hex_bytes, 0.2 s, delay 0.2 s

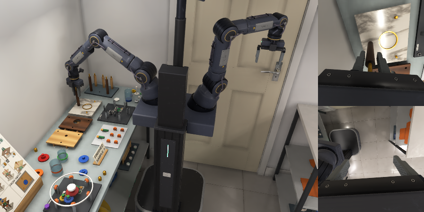R 607 655 1429, 0 100 0, 97 0 -22, 110. L -549 1040 1680, 0 100 0, 89 0 -46, 29. Base. Camera 1165, 1 56 83, 100 -2 0

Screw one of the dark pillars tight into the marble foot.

8008008008008008000008018057FE8028042A8BD3800800800
